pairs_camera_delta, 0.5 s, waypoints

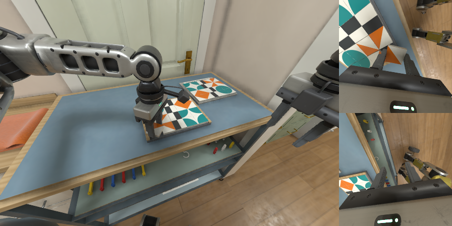R 278 43 270, 0 74 67, 33 63 -70, 52. L -48 49 383, 0 74 67, -36 62 -69, 47. Base. Head 10 42. Camera 367, 0 -74 -67

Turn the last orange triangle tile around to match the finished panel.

R: position x=+0 y=+0 z=+0 | L: position x=+1 y=+2 z=-2 rotation rx=-0.1 ry=+30.6 rz=+27.6 grip=-10 | base forward=+0 left=+0 turn_left=+0.0
